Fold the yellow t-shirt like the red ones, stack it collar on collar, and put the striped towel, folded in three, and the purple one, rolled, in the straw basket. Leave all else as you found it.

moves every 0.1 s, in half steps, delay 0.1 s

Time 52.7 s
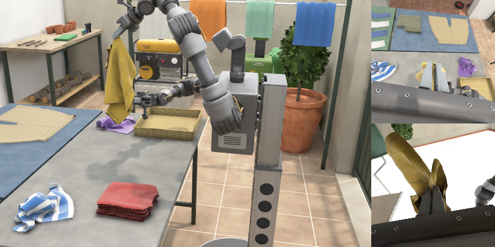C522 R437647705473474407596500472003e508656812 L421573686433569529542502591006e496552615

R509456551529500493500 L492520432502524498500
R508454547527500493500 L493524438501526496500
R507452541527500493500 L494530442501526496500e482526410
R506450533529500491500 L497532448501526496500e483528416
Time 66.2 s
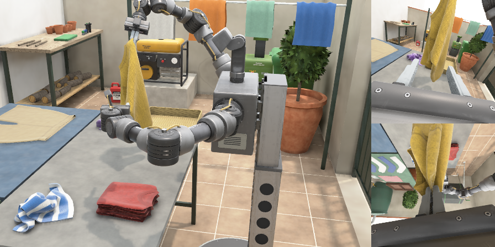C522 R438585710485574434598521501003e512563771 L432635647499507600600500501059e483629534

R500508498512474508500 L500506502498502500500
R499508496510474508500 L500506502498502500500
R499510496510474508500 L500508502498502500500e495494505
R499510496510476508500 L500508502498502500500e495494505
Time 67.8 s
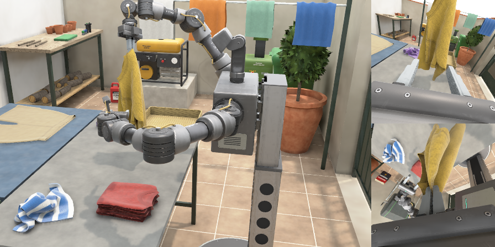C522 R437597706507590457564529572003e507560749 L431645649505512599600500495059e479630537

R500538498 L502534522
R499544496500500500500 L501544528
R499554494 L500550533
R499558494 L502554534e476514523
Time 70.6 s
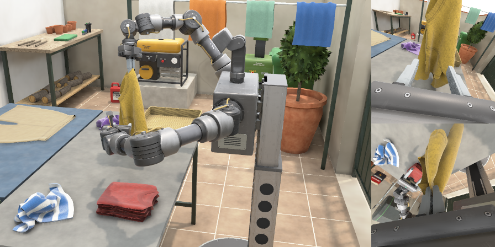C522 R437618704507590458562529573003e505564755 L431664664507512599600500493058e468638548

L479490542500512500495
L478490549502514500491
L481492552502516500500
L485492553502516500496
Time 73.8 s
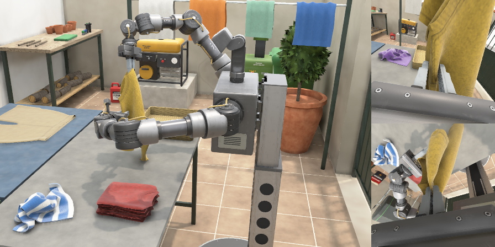C522 R437618704507590458562529573003e505564756 L429663699529510595596500471021e450640580

hold
hold
hold
hold
hold
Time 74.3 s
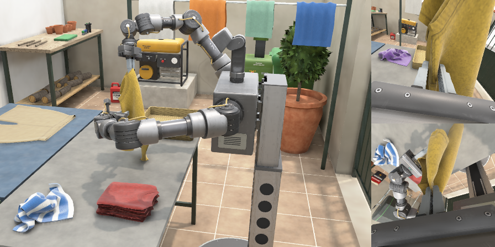C522 R437618704507590458562529573003e505564756 L429663699529510595596500471021e450640580

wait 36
L502500500500500500490
hold
hold
hold
L500498500500500500497
hold
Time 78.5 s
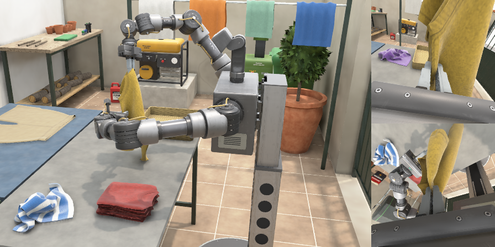C522 R437618704507590458562529573003e505564756 L429663699529510595596500471007e450640580

L500500500500500500504
L500500500
L500500500500500500495
L500500502500500502495
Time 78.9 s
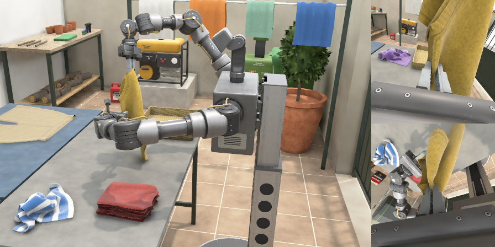C522 R437618704507590458562529573003e505564756 L429663699529510595596500471011e450640580

L500500502500500502495
L500500500500500500500
hold
hold
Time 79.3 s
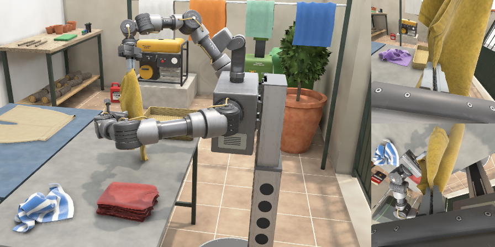C522 R437618704507590458562529573003e505564756 L429663699529510595596500471004e450640581

hold
hold
hold
hold
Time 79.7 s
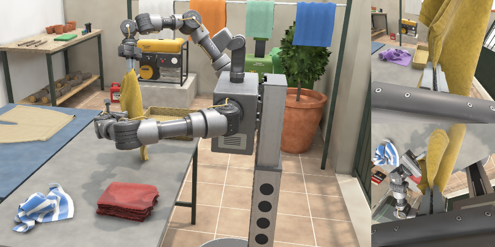C522 R437618704507590458562529573003e505564756 L429663699529510595596500471004e450640580

hold
hold
hold
hold
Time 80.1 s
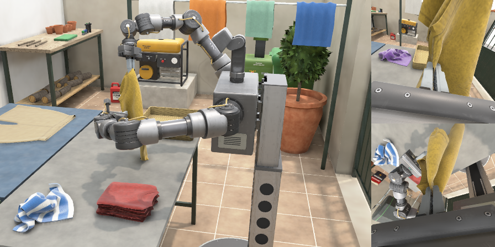C522 R437618704507590458562529573003e505564756 L429663699529510595596500471004e450640580

hold
hold
hold
hold
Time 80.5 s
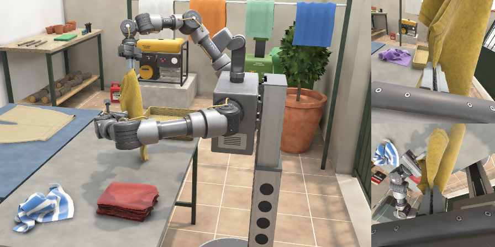C522 R437618704507590458562529573003e505564756 L429663699529510595596500471004e450640580

hold
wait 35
R502498502500502498500 L502496498498500500500
R502494502500506498500 L501494494496498501500
R503490506499510496500 L500488488494498501500
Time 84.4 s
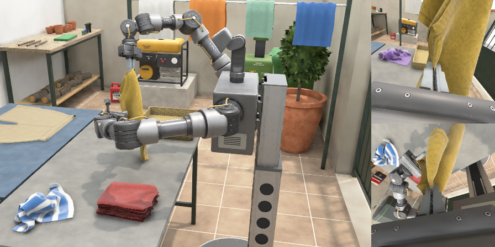C522 R437618704507590458564528571003e505563756 L429662699529511595596500471004e450639580

R503486508499514494500 L501484482490496502500
R504484509499518492500 L500478478487496504500
R506482511499522492500 L500474476485496505500
R506482511499524492500 L501472473485496505500
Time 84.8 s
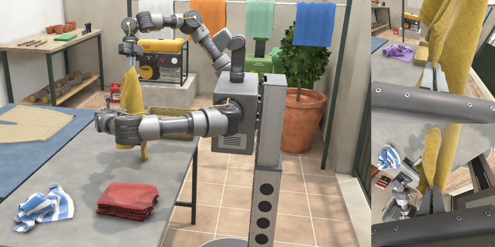C522 R438615706506590456574525562003e506563758 L429658694526520595596500474004e451631576

R506482513498524490500 L501470473484494503500
R506484513498524490500 L504468477484494503500
R506486511498522490500 L504468477484496503500
R506488511498522490500 L504466479485496505500
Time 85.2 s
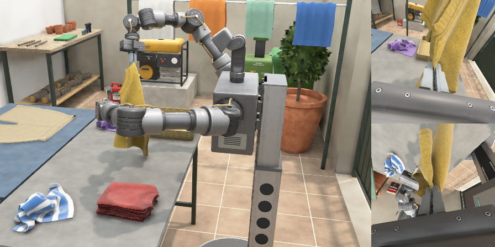C522 R439611709505589454585521549003e508562761 L429652689522531593597499478004e455621571

R506488513499524492500 L504466479485496505500
R509490515499524492500 L505464481484494503500
R509492515497524492500 L507462483484494503500e519446493
R508496513497524492500 L507462484483494505500e522440496
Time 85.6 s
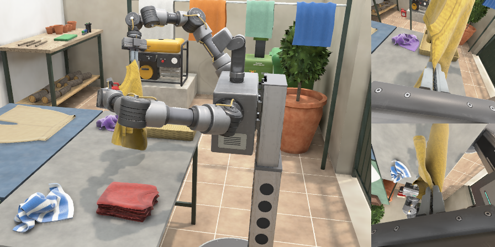C522 R440609711502588452593516533003e510562765 L430644685517541590598500482004e458611569

R506498513497524494500 L508462486481494507500e522440500
R508500513498524498500 L508460486479494510500e523438504
R509500515496524503500 L510456486479494510500e525434506
R511498514496524503500e516508544 L512456486479494510500e528432509
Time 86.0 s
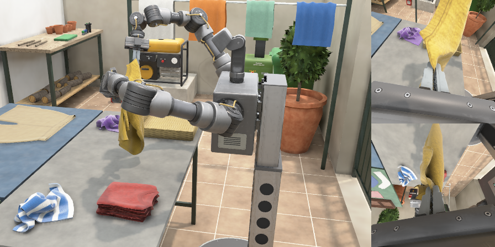C522 R442609714495587450598515516003e513563772 L432636682510554584599503486004e463598569

R511498514496524503500 L514454487477494510500
R511500514496524503500 L512454488477492510500
R511500514496522503500 L512452488477492510500
R511500514496524503500 L514450487478492512500
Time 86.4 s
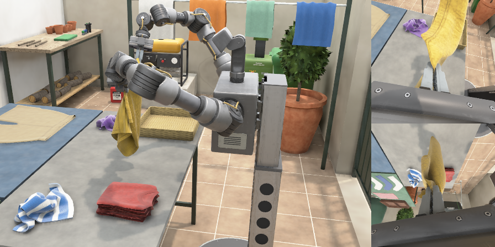C522 R444609717485585450599517499003e517565780 L434627679502567574599508490004e470585572

R511500516498524502500 L516448489478494512500
R513498516498524502500 L517448491477494510500
R513498514496522501500 L515448491477494510500
R510500512496520501500 L515452493481494509500
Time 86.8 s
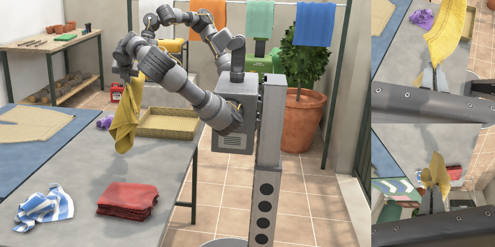C522 R446609720475584451597518482003e522566786 L438616677493578563599515493004e478572578

R508500513498518502500 L513458494483494507500
R506500509498514502500 L509472494489496504500e533464525
R505500503500508500500 L506482497492498503500e523476516
R502500502500504500500
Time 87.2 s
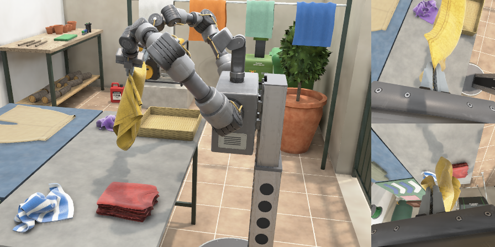C522 R448609722470583453594519472003e524567789 L440610676488582555598518494004e485564582

hold
L498500498
hold
hold
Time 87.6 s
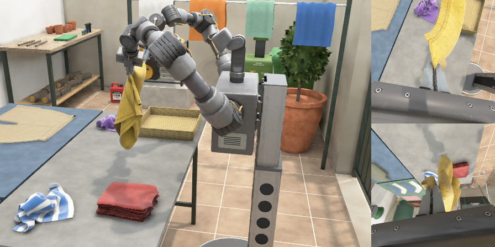C522 R448609722469583453594519472003e525567790 L440609676488583555598519494004e485564583

hold
hold
hold
hold
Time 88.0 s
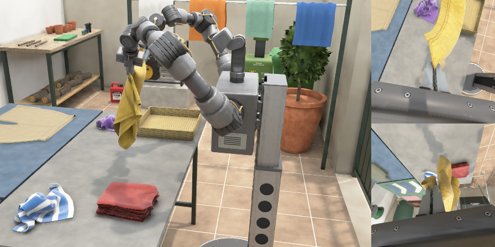C522 R448609722469583453594519472003e525567790 L440609676488583555598519494004e485564583

hold
hold
hold
hold
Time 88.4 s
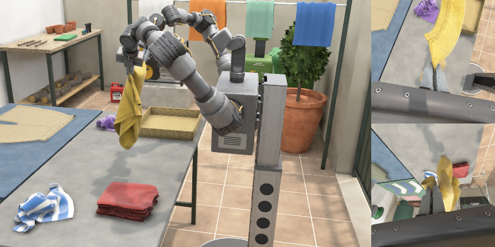C522 R448609722469583453594519472003e525567790 L440609676488583555598519494004e485564583

R500500500
hold
hold
hold
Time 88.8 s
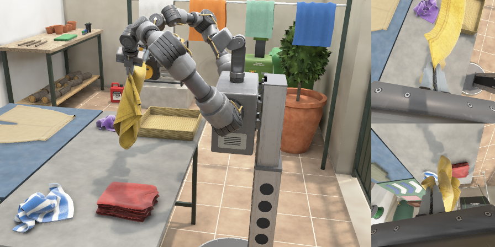C522 R448609722469583453594519472003e525567790 L440609676488583555598519494004e485564583

hold
hold
hold
hold
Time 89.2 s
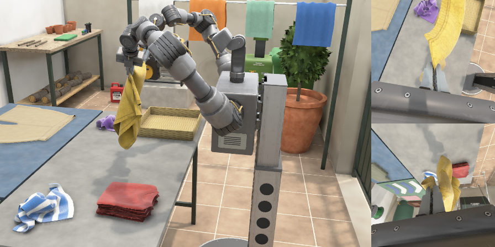C522 R448609722469583453594519472003e525567790 L440609676488583555598519494004e485564583

hold
hold
hold
hold
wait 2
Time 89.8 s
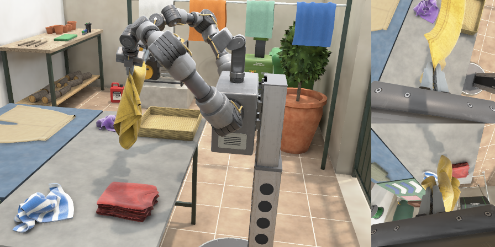C522 R448609722469583453594519472003e525567790 L440609676488583555598519494004e485564583

hold
hold
hold
hold
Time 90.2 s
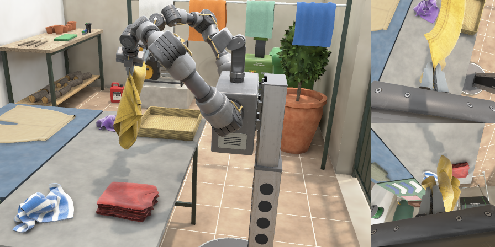C522 R448609722469583453594519472003e525567790 L440609676488583555598519494004e485564583

hold
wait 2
R500500500 L502504498502498500500
R500500498 L504510497504496499500
R497500494 L508520497510496498500
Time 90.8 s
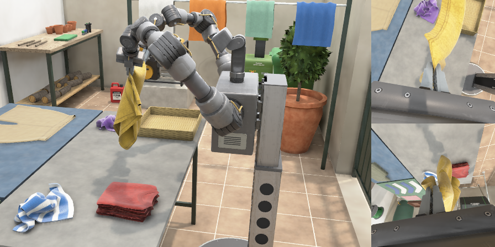C522 R448609722469583453594519472003e525567790 L440610676487582556598518496004e484565581

R496500491 L508528499516494497500
R494500487 L508540497520492497500
R491500485 L508544499522492496500
R492502487 L508548499524492496500
